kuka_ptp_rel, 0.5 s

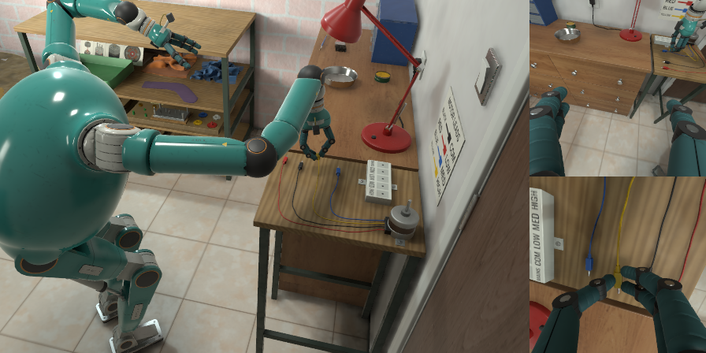R joints 104 66 -51 78 74 -106 -117, 632 -331 70, 10 -18 -98, -85 50 -17, 6, tips 0 -11 145, 12 12 146, -12 11 146. L joints -1 110 60 138 -92 45 -48, 460 164 217, 66 -50 -55, -59 -81 3, 126, tips 0 75 145, 12 -74 147, -12 -74 147. Torso joints 324. Base. Camera -45 -1071 797, 42 64 -64, 85 -53 3

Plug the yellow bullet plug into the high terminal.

R: PTP_REL {A1 8.46, A2 1.20, A3 -12.96, A4 1.77, A5 -5.62, A6 -0.14, A7 -12.51}
R: GRIP(0.0)
L: PTP_REL {A1 0.55, A2 0.04, A3 0.65, A4 -0.30, A5 0.92, A6 0.66, A7 -0.35}
SET_torso({t1 -4.2})
